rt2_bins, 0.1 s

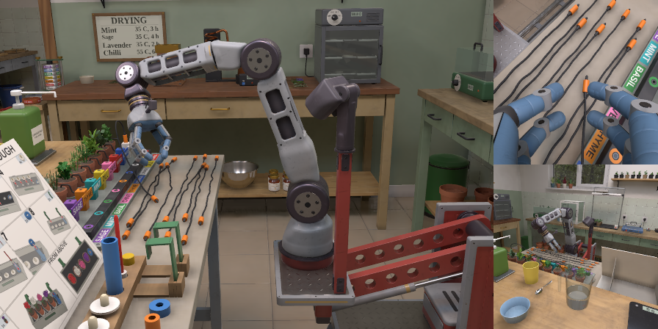R 732 74 907, -29 51 -81, 79 61 10, 25, tips 18 -20 146, 18 21 147, -18 21 146, -18 -20 146. Base. Camera 437 1382 1295, 3 -95 -30, -100 -2 -2

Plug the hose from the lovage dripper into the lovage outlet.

0 128 133 118 135 139 124 204 128 128 128 128 128 128 128 128 128 128 128 128 128 128 128
